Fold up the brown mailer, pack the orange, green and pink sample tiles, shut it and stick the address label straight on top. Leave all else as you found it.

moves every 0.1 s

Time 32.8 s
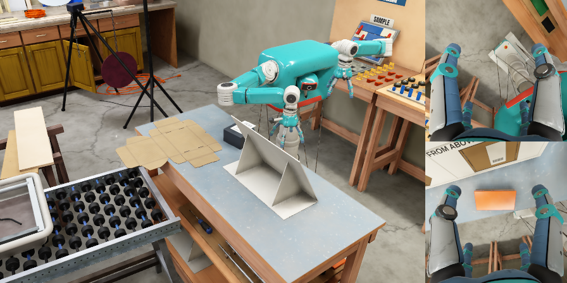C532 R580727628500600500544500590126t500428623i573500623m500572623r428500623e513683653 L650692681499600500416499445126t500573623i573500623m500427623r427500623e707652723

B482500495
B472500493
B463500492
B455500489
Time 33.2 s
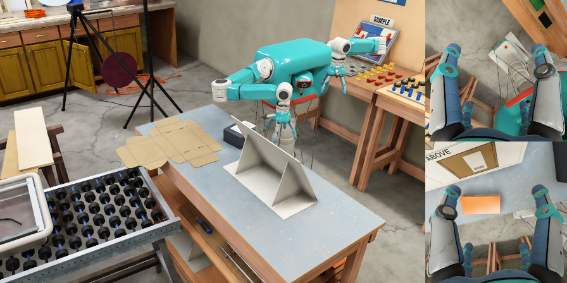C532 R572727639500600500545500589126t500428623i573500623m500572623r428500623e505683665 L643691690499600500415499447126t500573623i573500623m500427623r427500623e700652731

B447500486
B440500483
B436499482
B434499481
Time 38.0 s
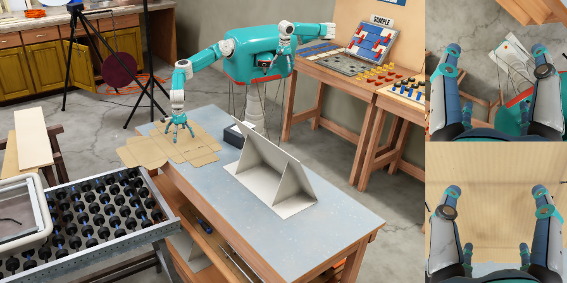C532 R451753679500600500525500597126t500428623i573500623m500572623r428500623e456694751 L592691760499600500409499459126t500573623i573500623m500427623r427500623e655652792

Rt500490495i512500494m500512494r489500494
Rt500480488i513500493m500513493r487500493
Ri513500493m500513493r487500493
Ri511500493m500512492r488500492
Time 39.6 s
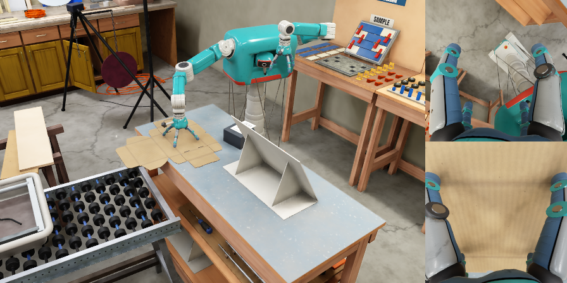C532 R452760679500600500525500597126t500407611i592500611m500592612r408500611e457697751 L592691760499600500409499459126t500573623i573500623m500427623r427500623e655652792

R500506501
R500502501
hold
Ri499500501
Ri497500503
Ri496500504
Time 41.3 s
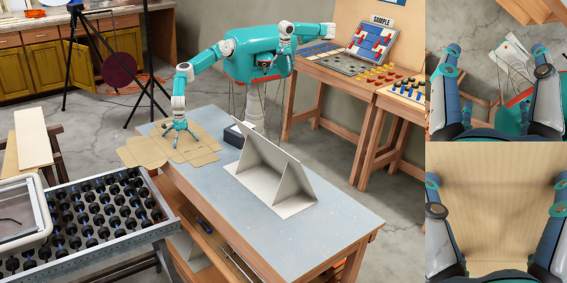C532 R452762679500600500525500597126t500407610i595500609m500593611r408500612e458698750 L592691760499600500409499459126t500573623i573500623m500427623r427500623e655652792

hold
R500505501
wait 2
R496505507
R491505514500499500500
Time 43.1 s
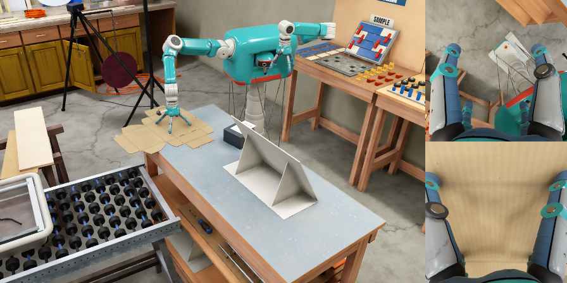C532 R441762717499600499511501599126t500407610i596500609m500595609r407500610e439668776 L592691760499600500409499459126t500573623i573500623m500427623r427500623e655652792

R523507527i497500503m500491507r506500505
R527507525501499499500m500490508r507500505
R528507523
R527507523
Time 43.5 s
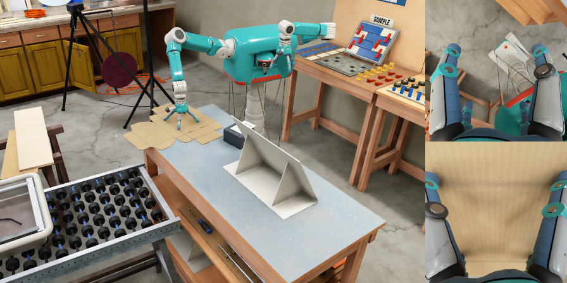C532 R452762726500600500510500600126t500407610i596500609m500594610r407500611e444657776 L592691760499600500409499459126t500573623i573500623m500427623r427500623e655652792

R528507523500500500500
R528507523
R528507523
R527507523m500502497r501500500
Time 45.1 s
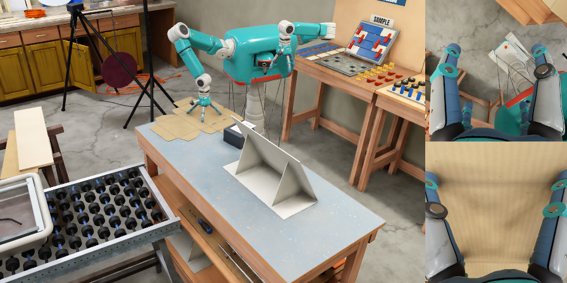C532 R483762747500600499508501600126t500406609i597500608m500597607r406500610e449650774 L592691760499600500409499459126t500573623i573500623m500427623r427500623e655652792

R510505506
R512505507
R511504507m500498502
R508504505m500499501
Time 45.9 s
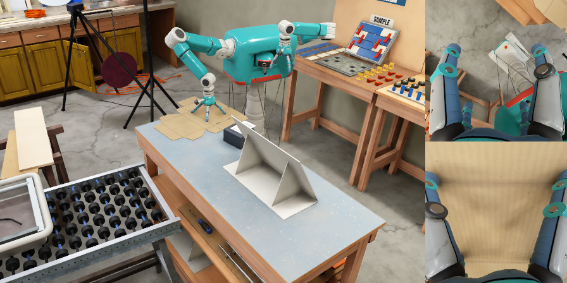C532 R489762748500600499508501600126t500406610i597500608m500597607r406500610e444657775 L592691760499600500409499459126t500573623i573500623m500427623r427500623e655652792

hold
R498503503t500515510i478500514m500475515r526500513
R499496503t500531514i463500516m500463517r533500514e510486496
R499487504t500532513e521468495
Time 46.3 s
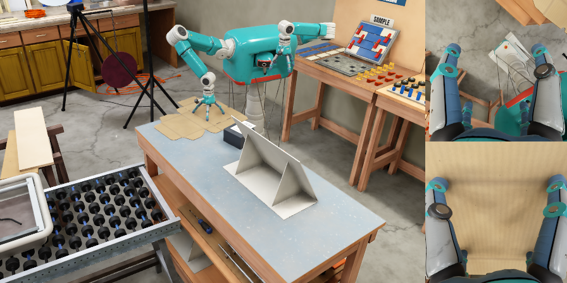C532 R489760749500600499508501600126t500420618i583500617m500582617r421500618e447654774 L592691760499600500409499459126t500573623i573500623m500427623r427500623e655652792

R498476503m500470510r527500508
R498468502501500500500t500513502i481500503m500481503r517500502
R499467501t500505501i494500501m500493501r506500501
R500475501t500503500i495500500m500495500r504500500
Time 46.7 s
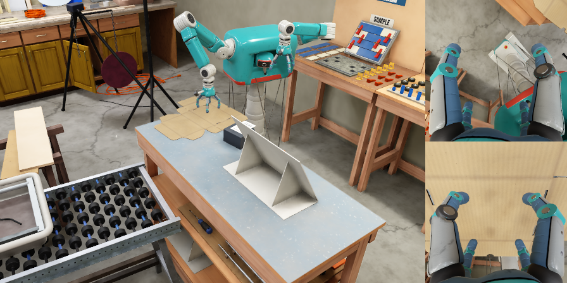C532 R489748749500600500508500600104t500440624i559500623m500558623r442500623e457636778 L592691760499600500409499459126t500573623i573500623m500427623r427500623e655652792

R500487500t500502500
Rt500503499
Rt500498501i491500501m500491501r509500501
R499499501t500510501i476500499m500477499r524500499
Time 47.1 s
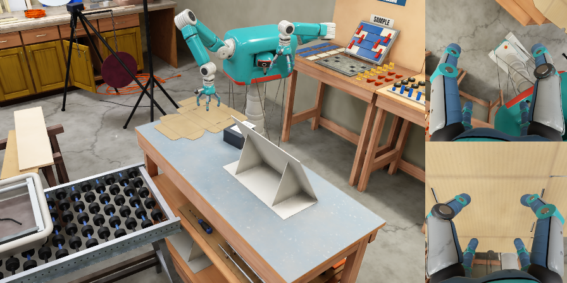C532 R489746749500600500508500600098t500442624i553500624m500553623r447500623e459634780 L592691760499600500409499459126t500573623i573500623m500427623r427500623e655652792

Rt500501500i498500500m500498500r502500500
Ri507500500m500507500r493500500
Ri513500500
hold
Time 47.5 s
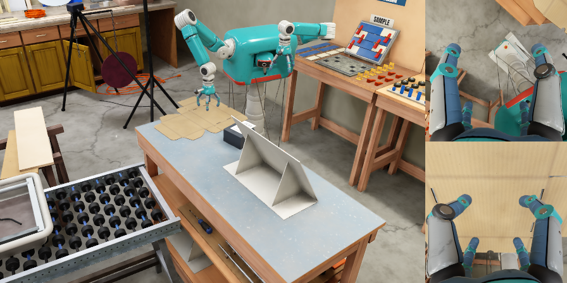C532 R488746749500600500508500600097t500444623i554500624m500554624r446500624e459634780 L592691760499600500409499459126t500573623i573500623m500427623r427500623e655652792

Ri503500499
B500500497
B501500490
B501500480
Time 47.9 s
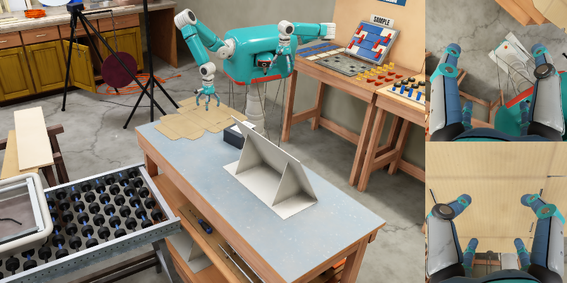C532 R487746750500600500510500600099t500444623i556500623m500556623r444500624e458634780 L592691759499600500408499461126t500573623i573500623m500427623r427500623e655652792

B502500471
B503499465
R499499501 L499499500 B503497459
B503497452
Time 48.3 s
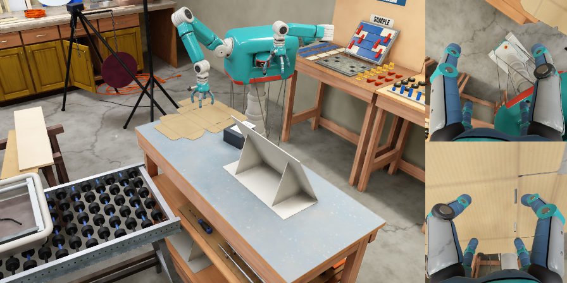C532 R478746759500600500521500598099t500444623i556500623m500556623r444500624e454634791 L583691757499600500404499471126t500573623i573500623m500427623r427500623e650652783

B504496446
B505494442
L499499500 B505492439
B505491435
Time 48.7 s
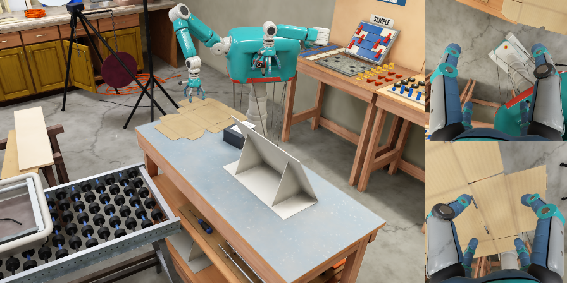C532 R466746776500600500539500592099t500444623i556500623m500556623r444500624e448634812 L568691755499600500401499490126t500573623i573500623m500427623r427500623e640652768

B506489432
B507486429
R499499500 B508484426
B509482427
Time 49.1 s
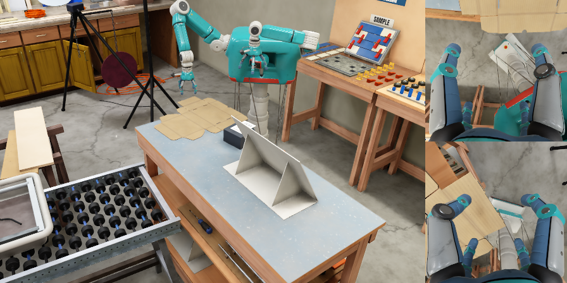C532 R455746802500600500560500580099t500444623i556500623m500556623r444500624e446634840 L549691756500600500401499514126t500573623i573500623m500427623r427500623e622652751

B510480431
R500499500 B510478434
B509476436
L500499500 B508474439
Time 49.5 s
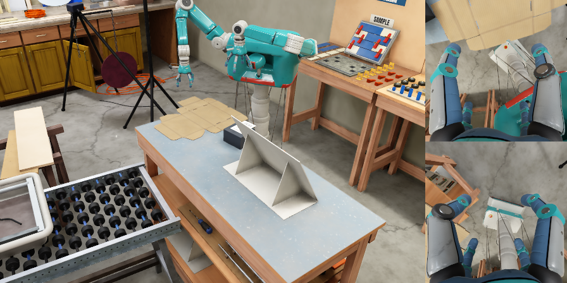C532 R450746828500600500578500562099t500444623i556500623m500556623r444500624e451633867 L529691760500600501408499539126t500573623i573500623m500427623r427500623e599652737

B508471442
B507469444
B506467446
R500499500 B506465450
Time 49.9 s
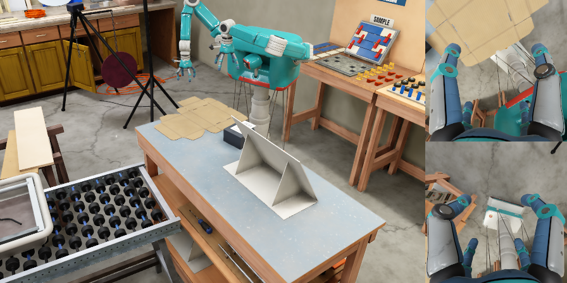C532 R451746851500600500590500543099t500444623i556500623m500556623r444500624e462633890 L513691767500600501419499558126t500573623i573500623m500427623r427500623e576652729

B505463457
B504461461
B503460468
B502458475
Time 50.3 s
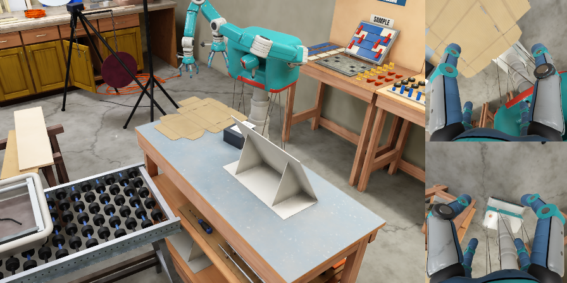C532 R455746867500600500596500528099t500444623i556500623m500556623r444500624e472634904 L502691774500600501429499571126t500573623i573500623m500427623r427500623e557652727

B501456482
R499499500 B500455489
B499454496
B498453501
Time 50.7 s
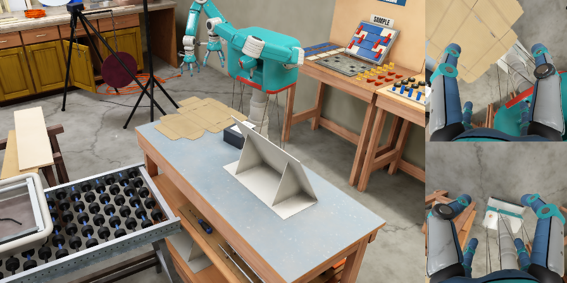C532 R457746873500600500598500521099t500444623i556500623m500556623r444500624e478634910 L497692777500600501435499576126t500573623i573500623m500427623r427500623e547652726

B497452503
hold
hold
R500499499
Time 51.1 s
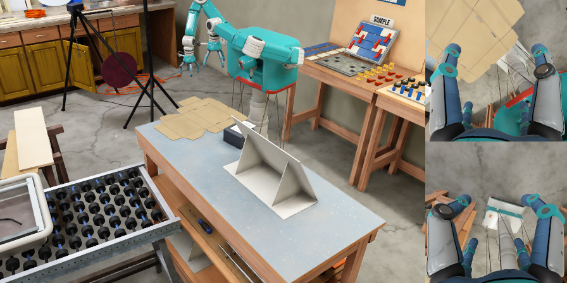C532 R456746871500600500598500522099t500444623i556500623m500556623r444500624e477634909 L498691776500600501434499575126t500573623i573500623m500427623r427500623e547652726

hold
hold
hold
hold
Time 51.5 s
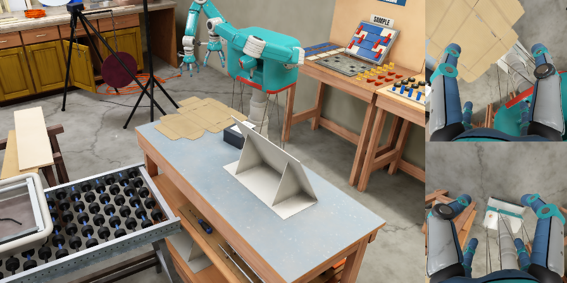C532 R456746871500600500598500522099t500444623i556500623m500556623r444500624e476634909 L498691776500600501433499575126t500573623i573500623m500427623r427500623e548652726

hold
hold
B500500500
Re500505507
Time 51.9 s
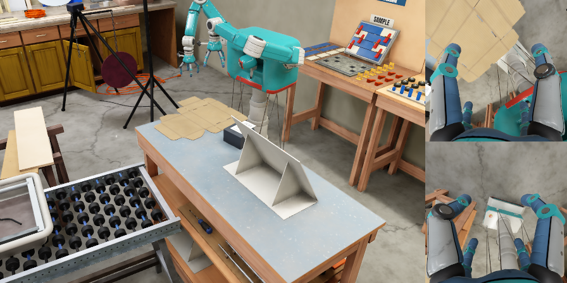C532 R454746869500600500597501524099t500444623i556500623m500556623r444500624e475634908 L498691774500600500432500574126t500573623i573500623m500427623r427500623e548652725

Re500512517
R501499504e502515521 L500499503
Re502515520
R501498501e501516518
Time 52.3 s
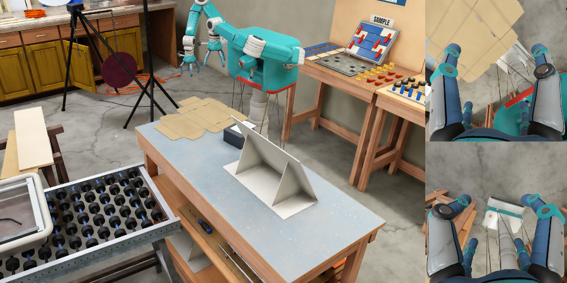C532 R456746872500600500598500522099t500444623i556500623m500556623r444500624e477639916 L498691776500600500434499575126t500573623i573500623m500427623r427500623e548652726

Re500517516 L498500497
R499499499e500515514
Re500514512
Re500513510
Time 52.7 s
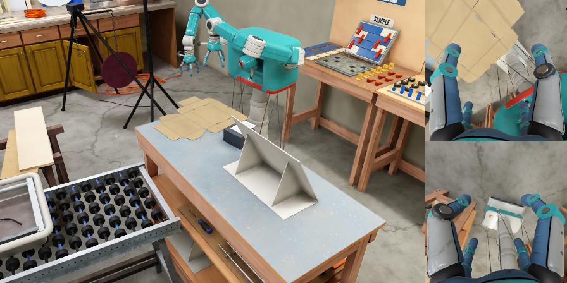C532 R456746872500600500598500522099t500444623i556500623m500556623r444500624e478646923 L498691776500600501434499575126t500573623i573500623m500427623r427500623e548652726

R500499499e499512508
R499499499e499511507 L500499499
Re500510507
Re501509506
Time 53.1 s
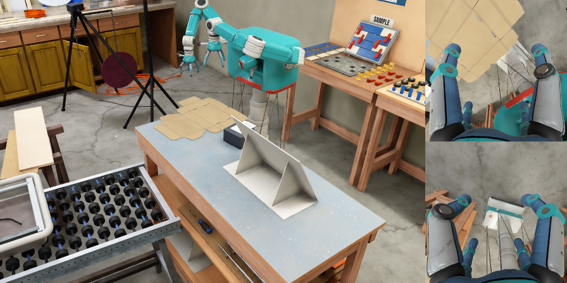C532 R456746872500600500598500522099t500444623i556500623m500556623r444500624e478650926 L498691776500600501434499575126t500573623i573500623m500427623r427500623e548652726

Re501509505
hold
Re500508505
hold
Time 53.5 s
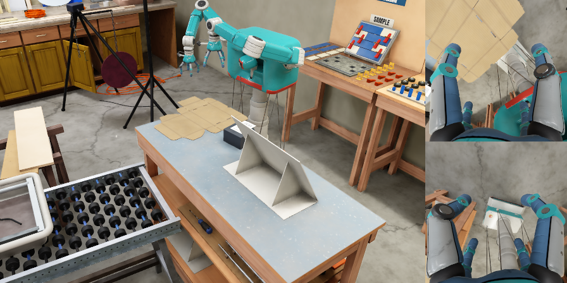C532 R456746871500600500598500522099t500444623i556500623m500556623r444500624e478654928 L498691776500600501434499575126t500573623i573500623m500427623r427500623e548652726

Re500510504
R500499501
Re501508504
Re501509504
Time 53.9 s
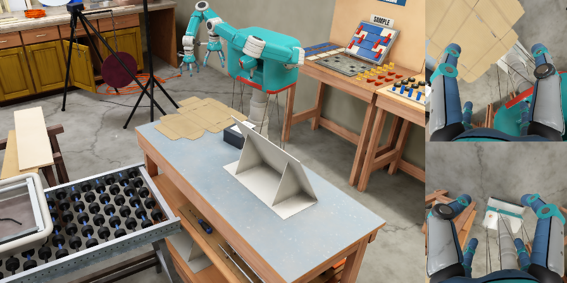C532 R456746871500600500598500522099t500444623i556500623m500556623r444500624e479657930 L498691776500600501434499575126t500573623i573500623m500427623r427500623e548652726

R500498500500500501500e501509504
Re502509504
hold
Re501506502
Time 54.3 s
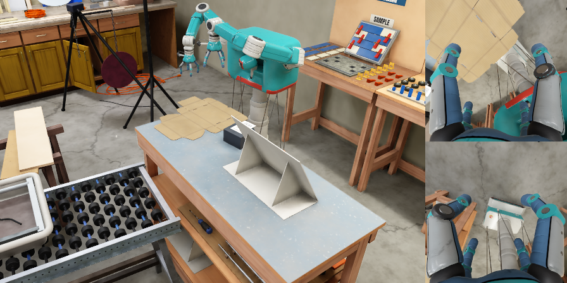C532 R456746871500600500598500522099t500444623i556500623m500556623r444500624e479660932 L498691776500600501434499575126t500573623i573500623m500427623r427500623e548652726

hold
hold
hold
hold
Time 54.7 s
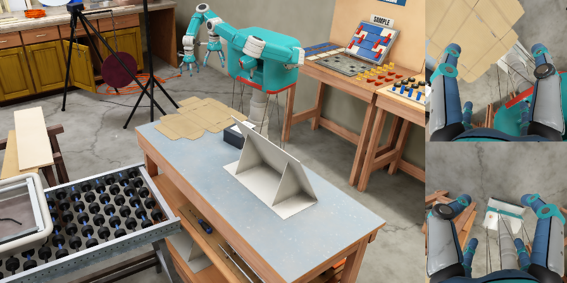C532 R456746871500600500598500522099t500444623i556500623m500556623r444500624e479661932 L498691776500600501434499575126t500573623i573500623m500427623r427500623e548652726

R495497488497492502500 L503507498502504504500
R488496473492484504500 L505518495504508508500
R481495456488475507500 L507528490506512512500
R476495444485469509500 L509536488508515514500
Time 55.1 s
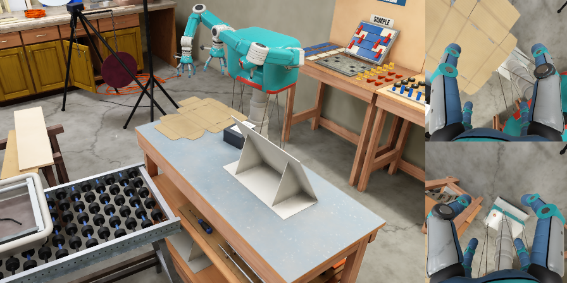C532 R449745857494599486587512547099t500444623i556500623m500556623r444500624e474661928 L500701773487599508446486583126t500573623i573500623m500427623r427500623e551658717

R474496438484466509500 L510539487509517516500
R473496437483466509500 L510540487509517517500
R473496438483466509500 L509540487509517517500
R475496438482466510500e471502463 L509540488508517516500
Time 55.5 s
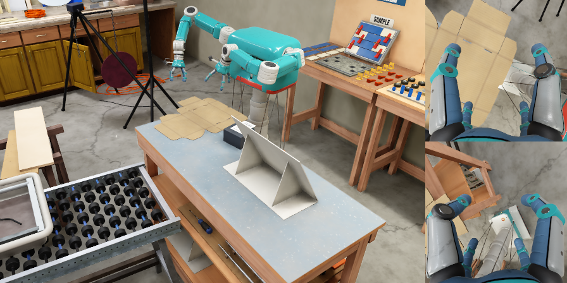C532 R437744829496591459551537578099t500444623i556500623m500556623r444500624e459662915 L503719768467591526474465590126t500573623i573500623m500427623r427500623e564676700

R482496435482465510500 L510541487508517516500
R489496434482465510500 L510540487509517516500
R499498433482464510500 L509541487509517517500
R506498433482465510500 L508539488508516516500
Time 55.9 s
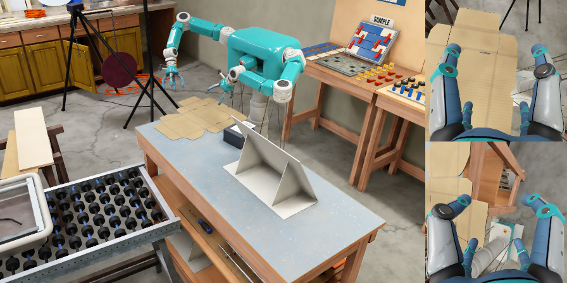C532 R434743799511578438502562578099t500444623i556500623m500556623r444500624e448667897 L506737762456577547507451587126t500573623i573500623m500427623r427500623e583697692

R510498432482465510500 L507532490506513513500
R511498432482465510500 L505522492505509510500
R510498433482466510500 L502511496503505506500
R510498435483467510500
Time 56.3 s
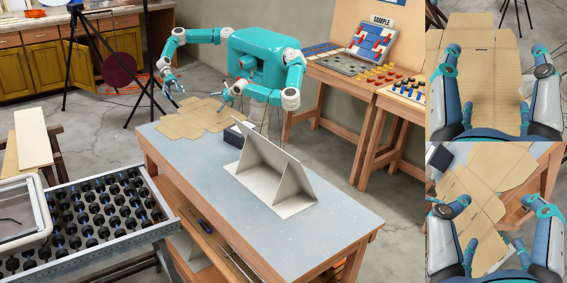C532 R439742769536564432458576549099t500444623i556500623m500556623r444500624e441686875 L508745760453568556524448582126t500573623i573500623m500427623r427500623e594708691

R509498446486473509500
R507498462490481506500
R504498481494490503500
R501498495
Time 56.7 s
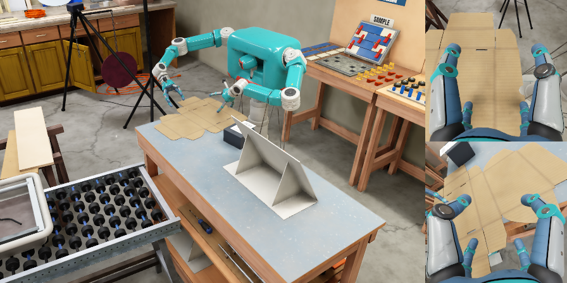C532 R441742755548559435443577528099t500444623i556500623m500556623r444500624e442696856 L508745760453568556524448582126t500573623i573500623m500427623r427500623e594708691

R500498501500500501500
R500498501500500501500 L501499501
hold
hold
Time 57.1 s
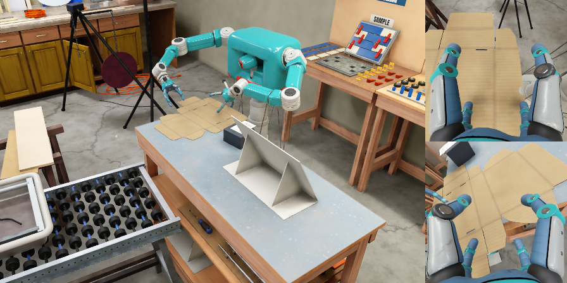C532 R441742755548559435442577527099t500444623i556500623m500556623r444500624e442696856 L508745760453568556523448582126t500573623i573500623m500427623r427500623e594708691

hold
hold
L501498501
R501499501 L501497502
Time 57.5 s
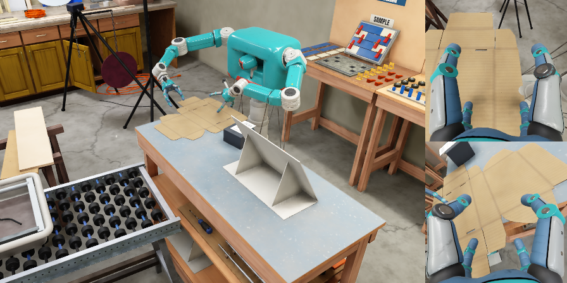C532 R441742755548559435442577528099t500444623i556500623m500556623r444500624e442696856 L508745760453568556523448582126t500573623i573500623m500427623r427500623e594708691

hold
L501498501
hold
hold
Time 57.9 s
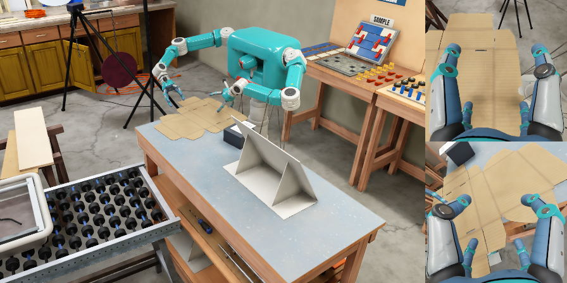C532 R441742755548559435442577528099t500444623i556500623m500556623r444500624e442696856 L508745760453568556523448582126t500573623i573500623m500427623r427500623e594707691

R502498500 L503505502498500502500
R503498499 L504510503496500505500
R503498499 L506509504493500508500
R503498499500499500500 L506506505491500511500
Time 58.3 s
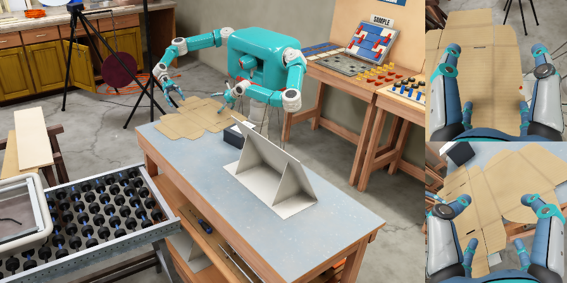C532 R442742755548559435442577527099t500444623i556500623m500556623r444500624e442696856 L510748761447568551528457586126t500573623i573500623m500427623r428500623e596710691

R504498499 L506503505490500512500
R503498498 L505502504491499511500
R502498499 L503501503495499507500e505506502
hold
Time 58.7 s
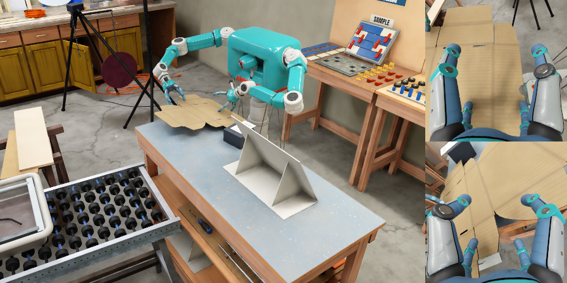C532 R443742754548559435442577527099t500444623i556500623m500556623r444500624e443696855 L511749762438565544532470590126t500573623i573500623m500427623r428500623e599713692

hold
L500500500500500500500r499500500
R502499499t500506500i495500500m500497500r503500500
R509498493t500514500i488500500m500489500r510500500
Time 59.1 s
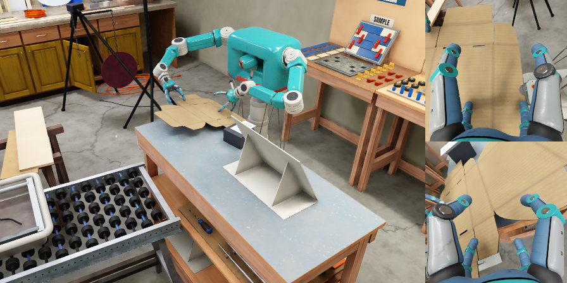C532 R444742754548559435442577527095t500446623i554500623m500555623r445500624e443696855 L511749762438566544532470590126t500573623i573500623m500427623r428500624e598713692

R516497486i488500500r511500500 Lr498500499
R520497484i488500500m500489499r511500499
R521499485i488500500m500489499r511500499
R522501486t500502500i488500500m500488500r512500500
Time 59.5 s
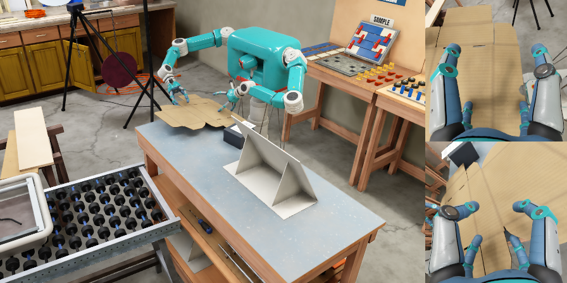C532 R452742747548559435442577527071t500457623i540500623m500542623r458500623e444695851 L511749762438566544532470590126t500573623i573500623m500427623r428500623e598713692

R522501487498500501500t500504500i488500500m500488500r512500500 L500500500501500499500
R516500497491497506500t500511500i495500500m500502500r510500500e499504506 L498501498505500495500
R511500508483494510500t500512500i495500500m500504500r505500500e497511521 L495502496509500489500r498500499
R507500514479492512500t500501499i497500499m500495499r502500499 L494503495510500486500
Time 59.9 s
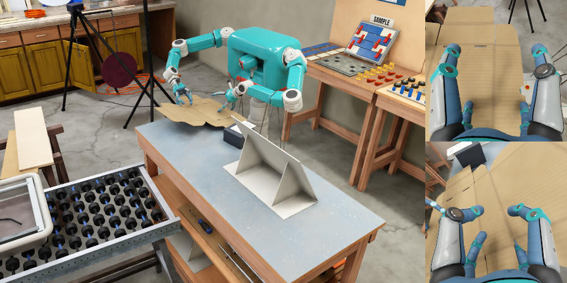C532 R458743747546552429433574511064t500468623i532500623m500545623r468500623e443698853 L510748761444567549528460587126t500573623i573500623m500430624r426500623e597710691

R506499514478492513500t500504498i487500496m500479496r511500496 L493504495512500486500
R506499512479492513500t500511495i477500490m500465490r523500491 L494505495513500485500m500496499
R508498511479492514500t500519492i471500485m500458484r529500486 L495507496513501485500m500494498r501500500
R510497512480490516500t500515494i479500490m500464486r521500490 L497509499510501489500m500491497r501500501
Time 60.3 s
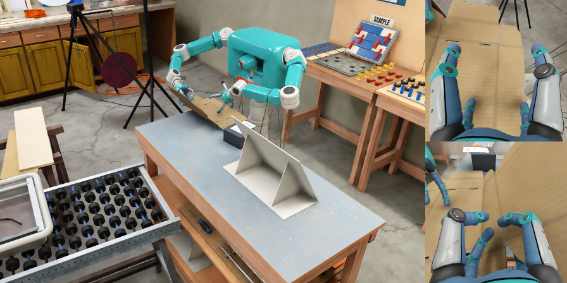C532 R461743752546538420420557481027t500480618i508500613m500521618r491500614e445709864 L508748759456569558519445581122t500573623i573500623m500438626r426500623e592705691

R511496513482489519500t500493504i517500508m500503503r484500507 L499510501507501494500m500488496
R512497514484489522500t500488507i525500512m500515508 L500508501505500496500m500483494
R512498514486490523500i525500511m500518508 L500509502505500497500m500480493r501500500
R511503513487492524500i512500503m500511503 L500510502504497499500m500478491
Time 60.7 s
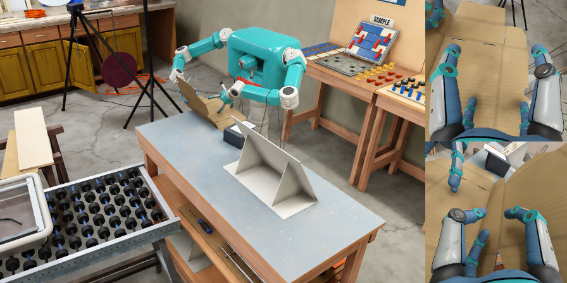C532 R466743758547535419412521458049t500471623i528500623m500534625r473500623e447715871 L507748759457568559518442579120t500573623i573500623m500439627r427500623e592706691

R511504511488494525500 L500511502504494501500m500476490
R511505511490495526500i501500500m500501500 L500512503504493502500m500473489
R511507511491495527500m500498500e497489513 L499513503504493502500m500471487
R511508510491495527500m500496499 L500514503503493501500m500470486
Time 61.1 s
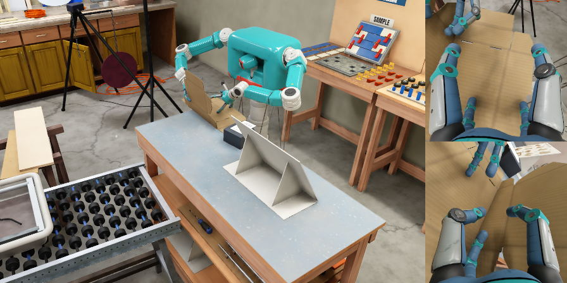C532 R470745763539539417416479451054t500470623i530500623m500538625r471500623e447714878 L506748760446565554513443581122t500573623i573500623m500437628r427500623e594708691

R510509510492494526500m500494499 L500515502504493500500m500470484
R507508507494495521500m500493498 L499516501505492501500m500469482
R504507504496497515500m500492498 L499517501505492501500m500468480e508518505
R502504502498498508500m500491498 Lm500468479
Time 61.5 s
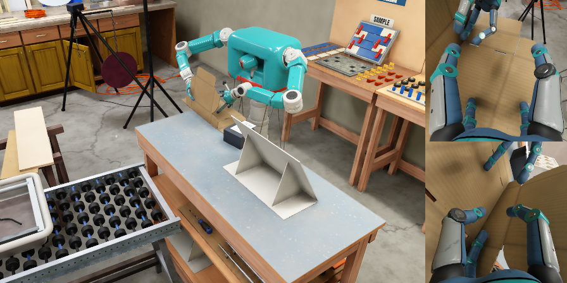C532 R473748766533542415429452449052t500470623i530500623m500535624r471500623e446711880 L506748760437561548509444582125t500573623i573500623m500434627r427500623e597712692

Rm500491498 Lm500467478
Rm500490498 Lm500467477
Rm500490497 Lm500469478
Rm500490497 Lm500471480
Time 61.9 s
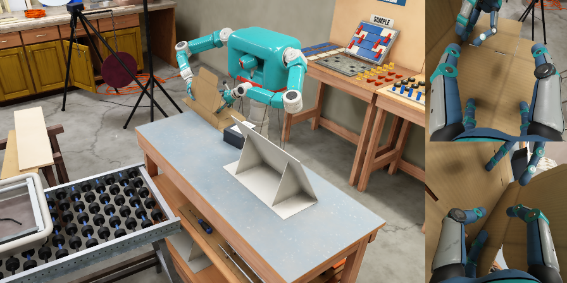C532 R474748766533542415430451448049t500470623i530500623m500532624r471500623e446711881 L506748761437561548509444582126t500573623i573500623m500433627r428500623e597712692

Rm500490497 Lm500473481
Lm500475482
Rm500491498 Lm500477483
Rm500491498 Lm500478484
